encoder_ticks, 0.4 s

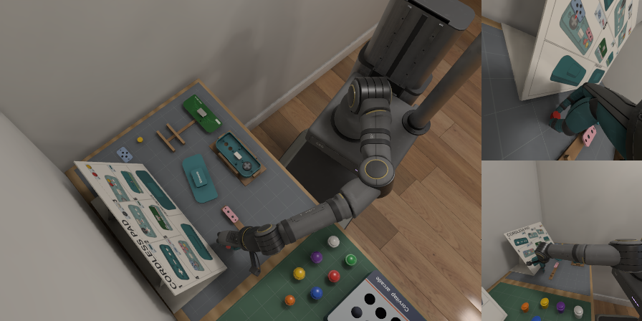R joints -40 81 -76 71 47 54 54, 610 -76 19, 0 0 -100, 32 -95 0, 6, tips 13 25 104, 13 49 105, 5 37 58. Torso joints 519. Base. Camera 802 76 1275, -31 -21 -93, -61 79 3
1594,2965,1185,2861,2579,2668,2663,6,13,25,104,13,49,105,5,37,58,519,0,0,2048

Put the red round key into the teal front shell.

1536,2850,1168,3034,2595,2584,2462,0,14,36,101,15,39,101,5,37,54,521,0,0,2048
